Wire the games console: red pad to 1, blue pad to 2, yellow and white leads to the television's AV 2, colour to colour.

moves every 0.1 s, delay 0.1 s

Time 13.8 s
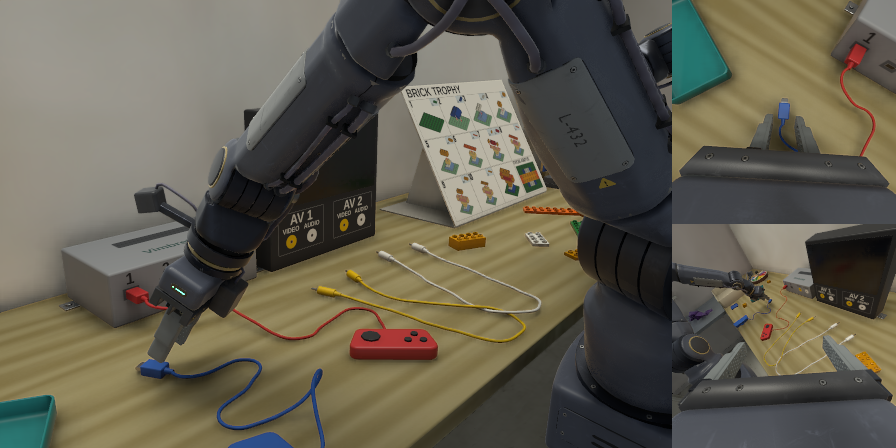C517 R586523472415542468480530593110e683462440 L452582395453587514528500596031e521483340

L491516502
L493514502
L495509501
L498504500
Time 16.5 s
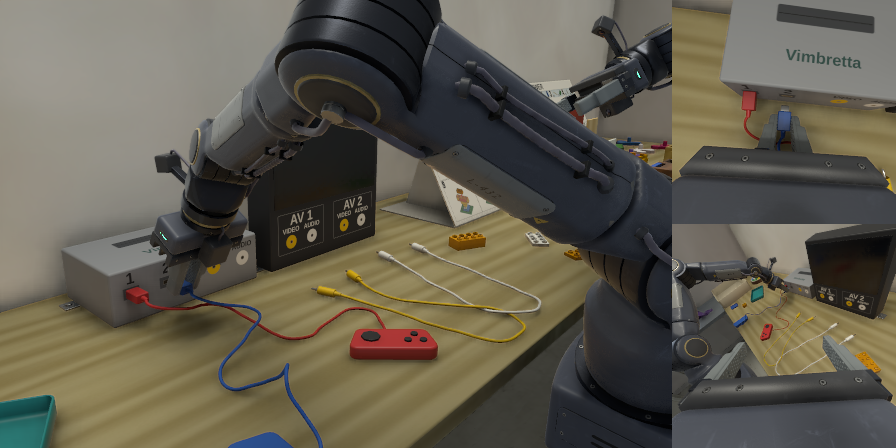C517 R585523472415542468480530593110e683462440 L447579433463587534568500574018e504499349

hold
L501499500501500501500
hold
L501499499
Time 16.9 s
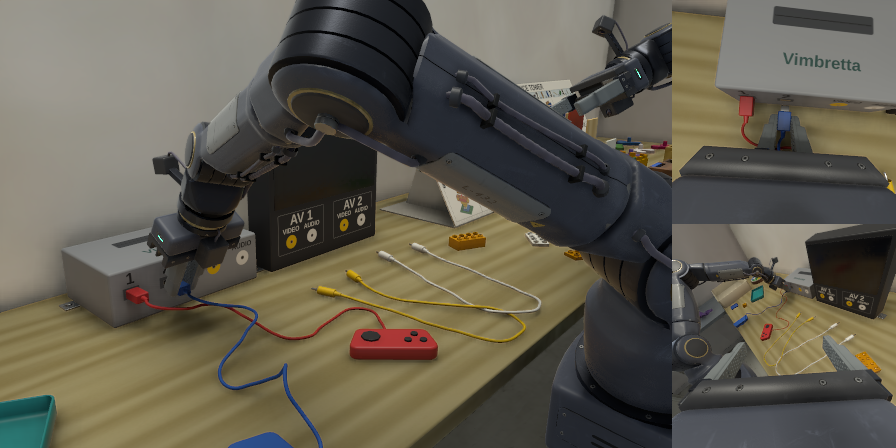C517 R585523472415542468480530593110e683462440 L447579433463586534568500573018e504499349

hold
L499498501
L497498503
L496498504
L495498505
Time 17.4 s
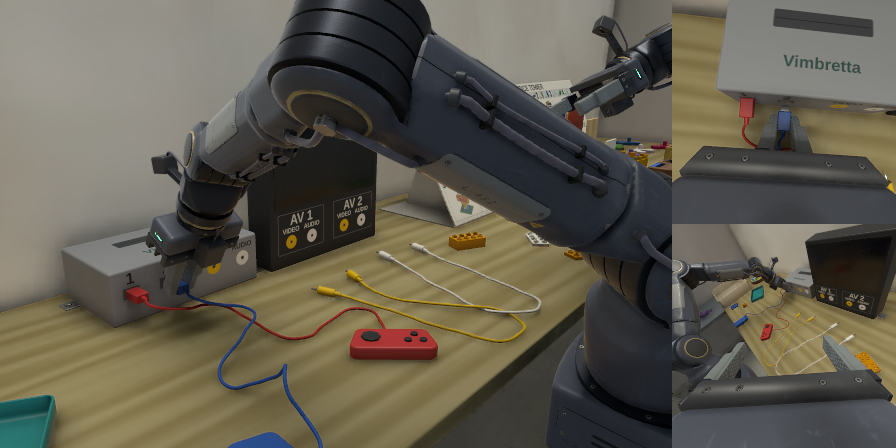C517 R585523472415542468480530593110e683462440 L446579434463586534568500573018e503500350

L494499506
L493498507501500502500
L493498506502500502500
L494498506502500502500
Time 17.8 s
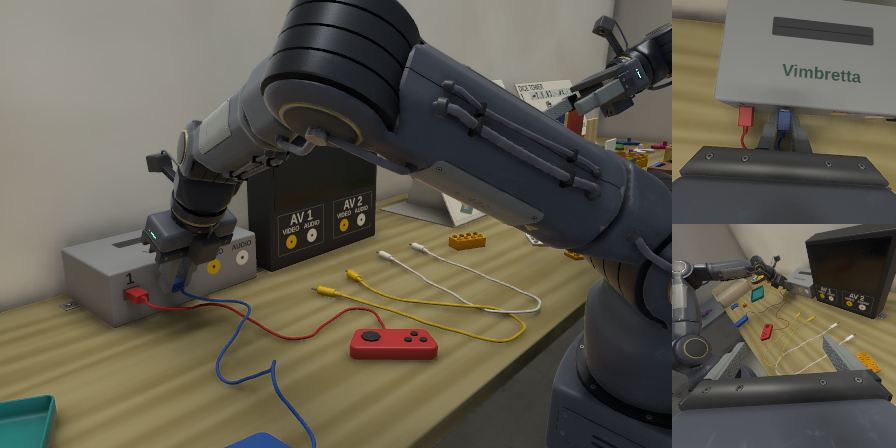C517 R586523472415542468480530593110e683462440 L443579436463586534568500573018e502502352

L494498506
hold
hold
L496498503
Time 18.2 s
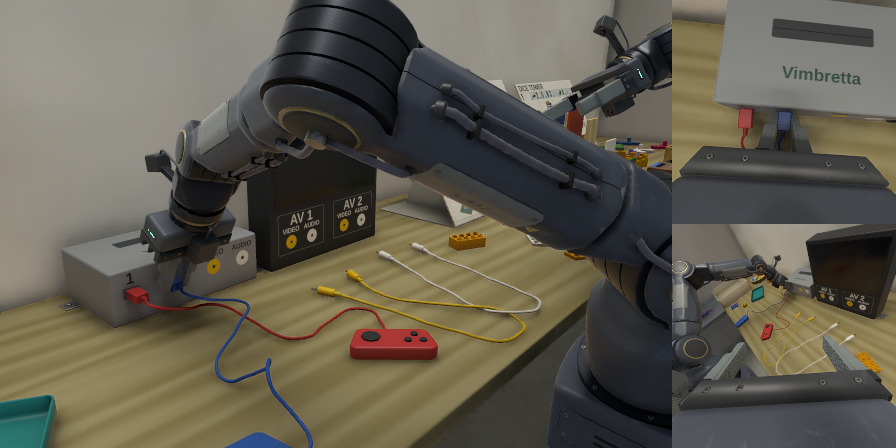C517 R586523471415542468480530593110e683462440 L443579436464587534568500573018e502502352

L498498502501500502500
L500498500501500501500
L501498499500500500500
L502498499
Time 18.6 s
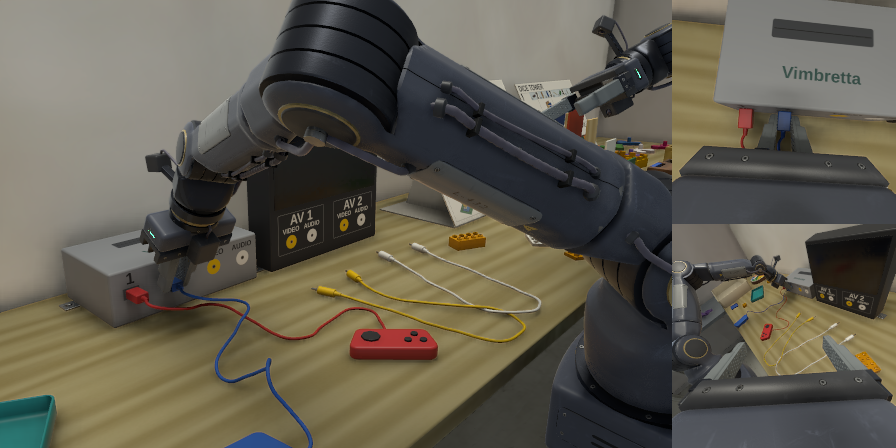C517 R585523472415542468480530593110e683462440 L443579436464587534568500573018e502502352

hold
hold
L502498499500500500513
hold
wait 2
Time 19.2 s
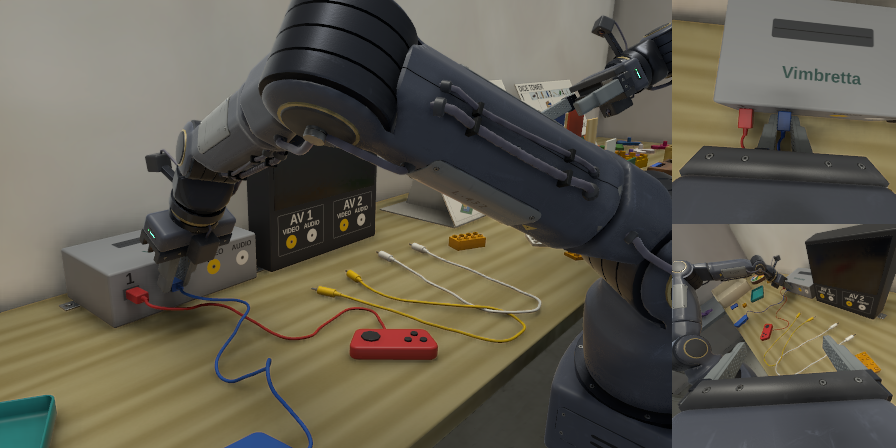C517 R585523472415542468480530593110e683462440 L443579436463587534568500573018e502501352

hold
L501499499
hold
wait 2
L502495498
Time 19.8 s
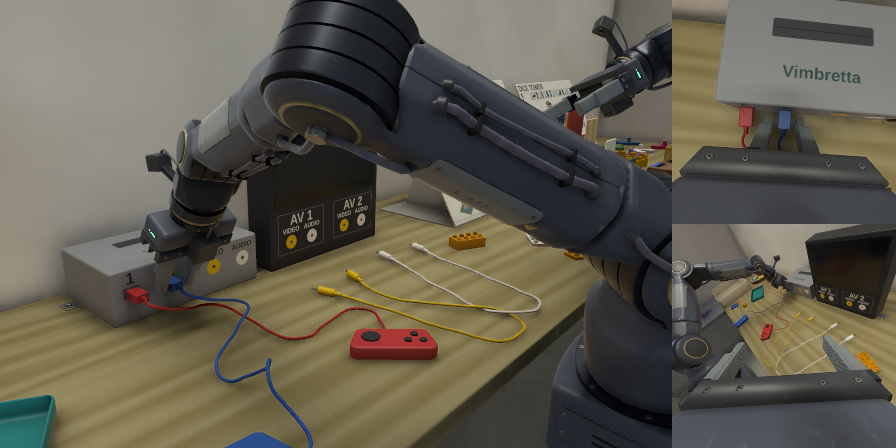C517 R585523472415542468480530593110e683462440 L444579436463587534568500573031e502501352

L505490497
L509483495
L515480495500499500500
L528484500500497500500
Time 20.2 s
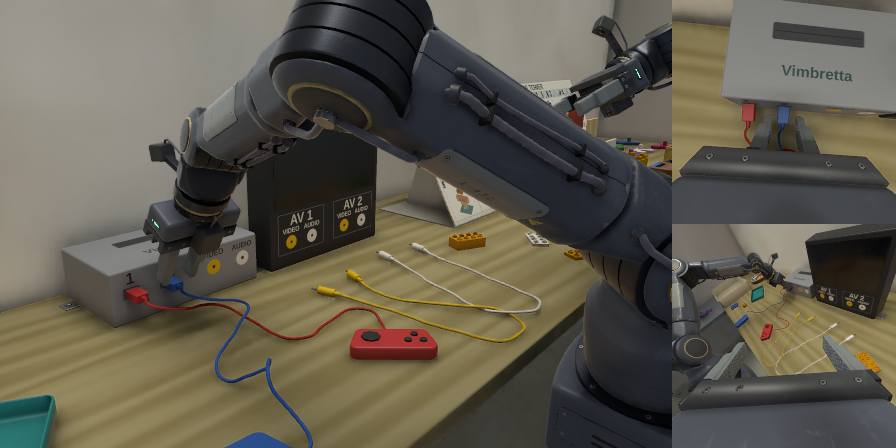C517 R585523472415542468480530593110e683462440 L447573434463587534568500574031e506496350

L540493507500495500500
L547498511500494500500e513479510
L549500512500493499500
L549501513499493499500
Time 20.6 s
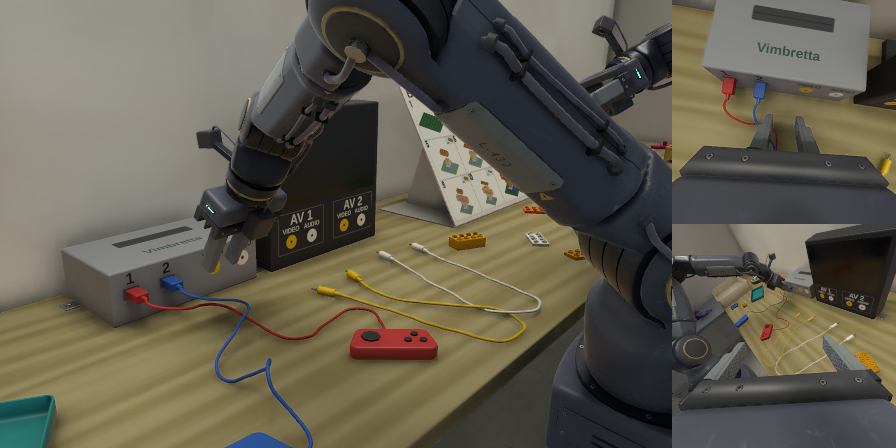C517 R585523472415542468480530593110e683462440 L466571438461587530561500579031e512487353

L548501513499493499500
L549501512500493499500
L549501512500493499500
L550501513500493499500e501496520
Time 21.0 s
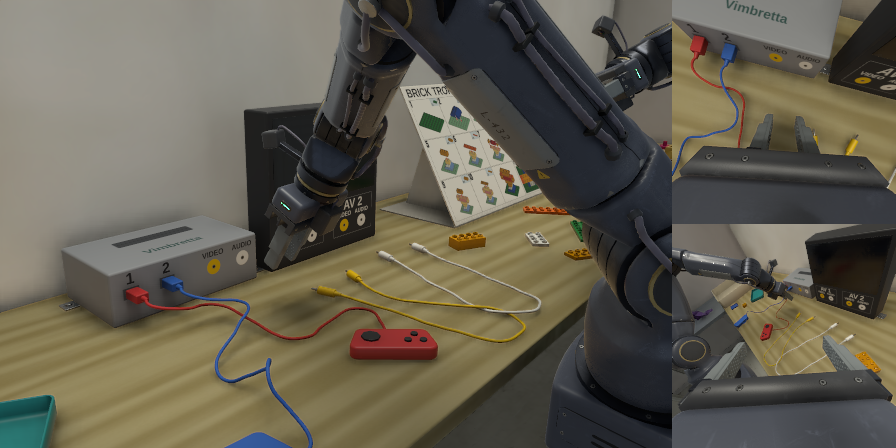C517 R585523472415542468480530593110e683462440 L486572444459587526553500585031e515481361

L547503512500494499500e497501522
L535511510500495499500
L523518509500496500500
L511519506
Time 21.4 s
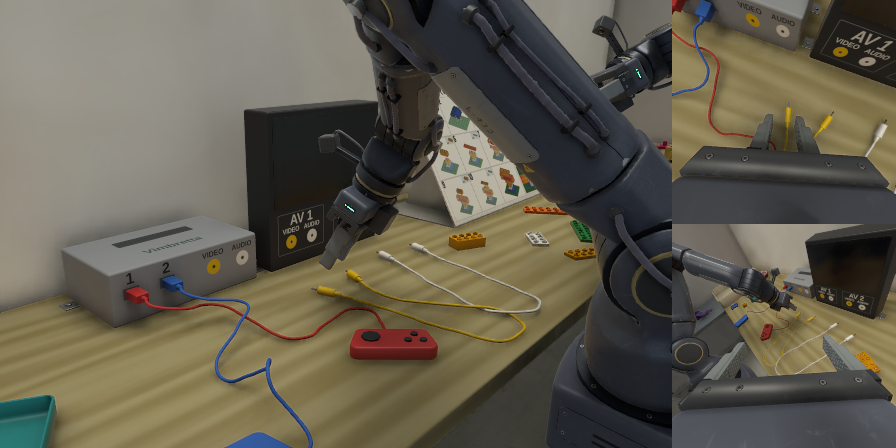C517 R586523472415542468480530593110e683461440 L502576449457588522546500589031e512483371

L504513502
L500506500500500499500
hold
hold
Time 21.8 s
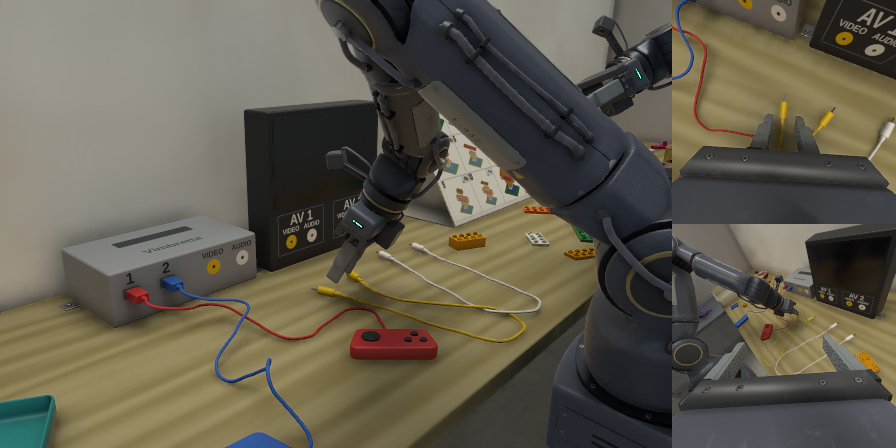C517 R586523472415542468480530593110e683462440 L502580449458588522545500589031e510485373

hold
hold
L500500499
hold
L500500499
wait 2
L498503500
L496507501
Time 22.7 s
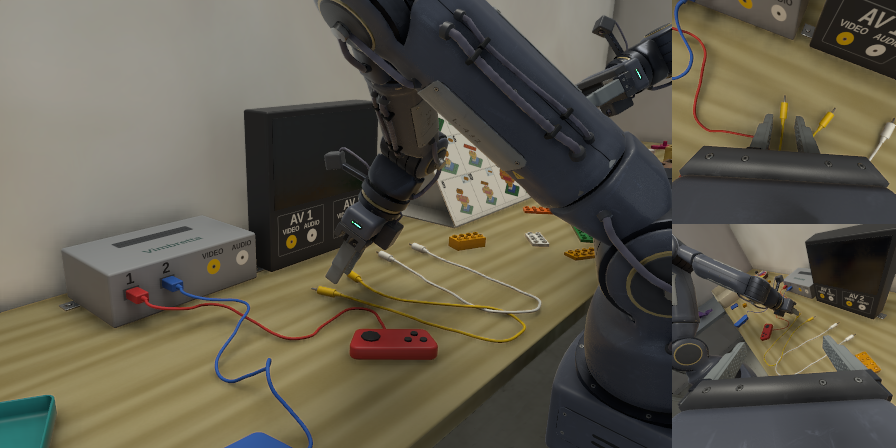C517 R586523472415542468480530593110e683461440 L502580449458588522546500589031e510486374

L494513503
L492516504
L493513504
L495509502
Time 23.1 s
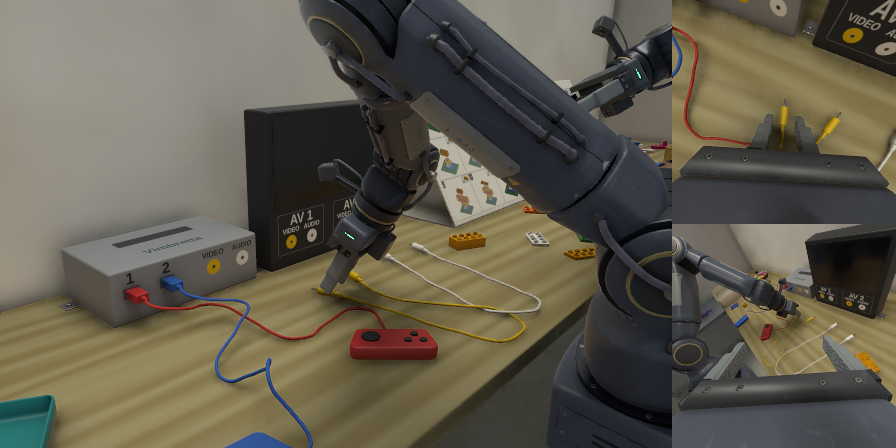C517 R585523472415542468480530593110e683462440 L499586451458588522545500589031e507490376

L498504501
hold
hold
L501499499499500500469
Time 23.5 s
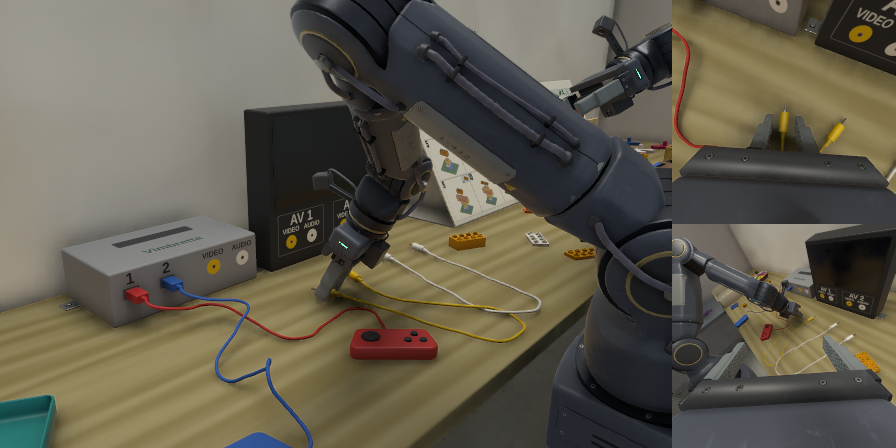C517 R586523472415542468480530593110e683462440 L498588451458588522545500589031e506491377

hold
hold
hold
hold
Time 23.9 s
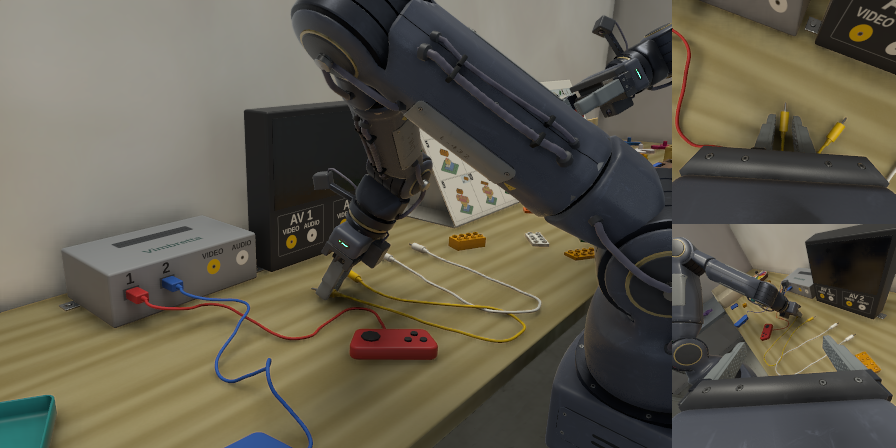C517 R586523472415542468480530593110e683462440 L498588451458588521546501589013e506491377

hold
hold
hold
L500494500
L499488499
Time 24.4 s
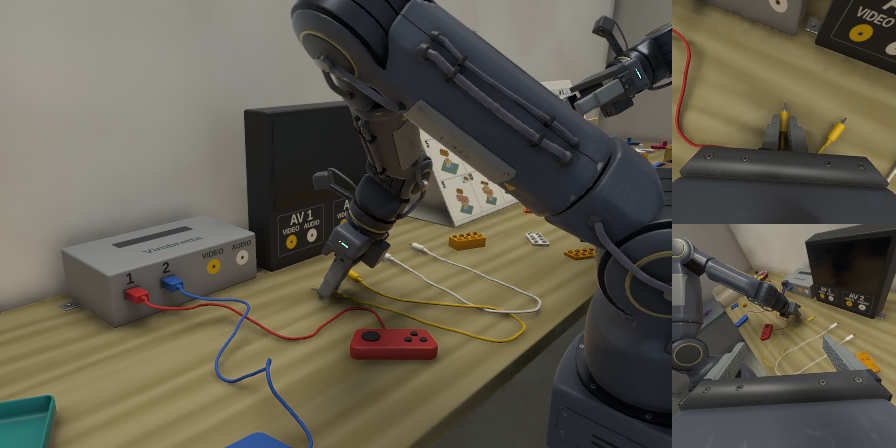C517 R586523472415542468480530593110e683462440 L498587451458588521545500589012e506491377

L491480497501502501500e506491485
L481476495501505500500
L466480491500509500500
L456489488500511500500
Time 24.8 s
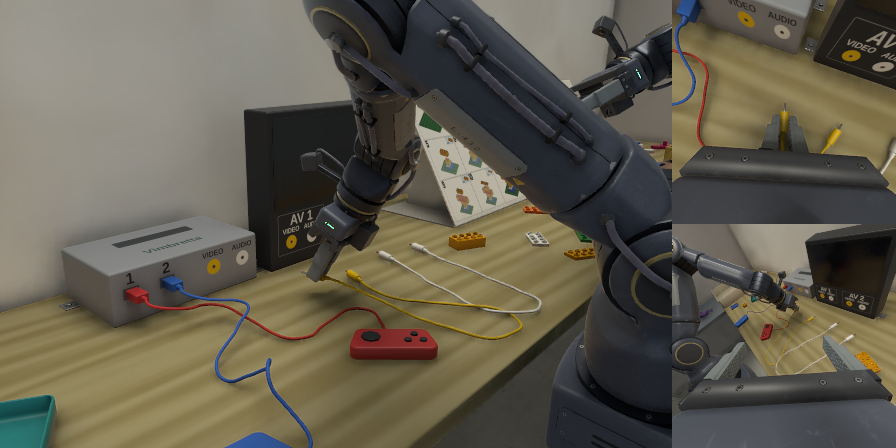C517 R586523472415542468480530593110e683462440 L489579449459588524552500585012e509487368

L451494487500512500500
L449495488500512501500e494511476
L456497494500510501500e489517484
L464500499500508501500
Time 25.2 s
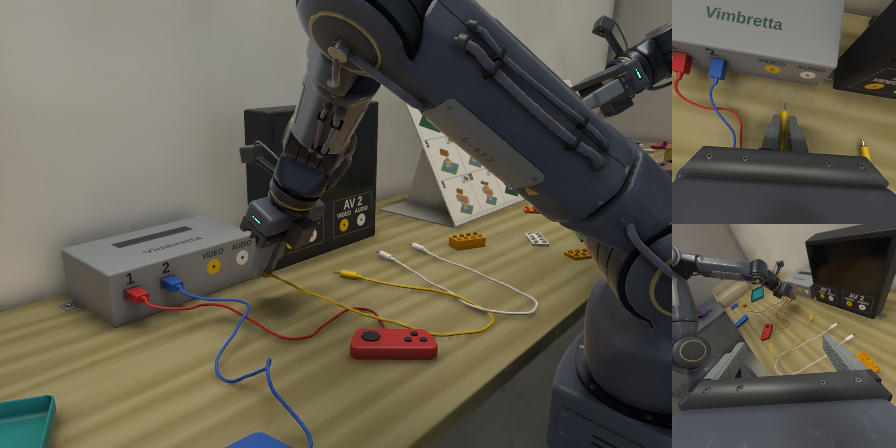C517 R585523472415542468480530593110e683462440 L469578445464588531565500576012e507491359

L475502504
L487502505
L495501504
hold
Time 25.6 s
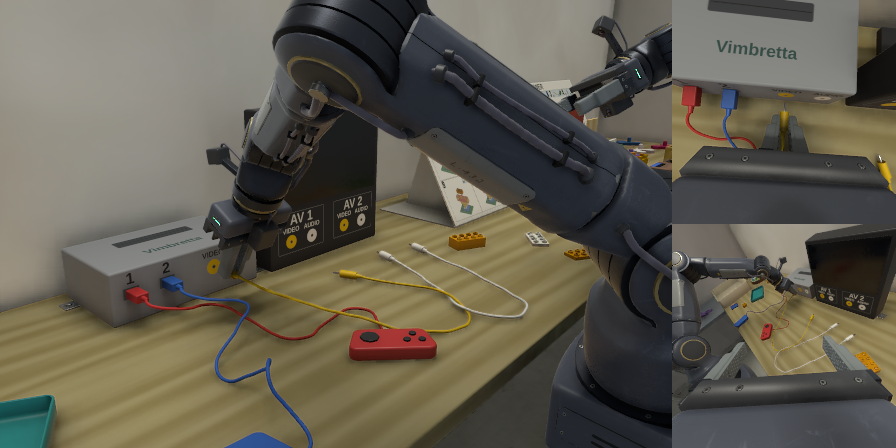C517 R585523472415542468480530593110e683461440 L461579447465588532568501574012e504496360

hold
hold
L498498502500501499500
L496498504
L495499505
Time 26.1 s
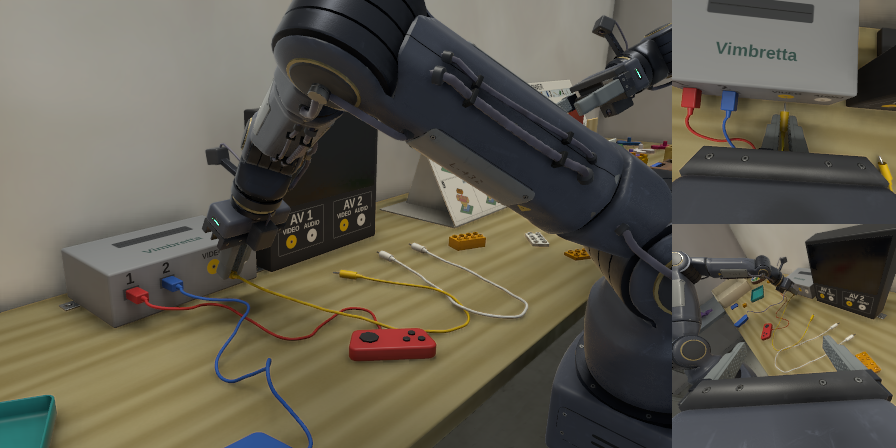C517 R586523472415542468480530593110e683462440 L460578447465588532568500573012e503497360

L495499506
L494499507500500501500
L493499507501500501500
L492499508502500502500
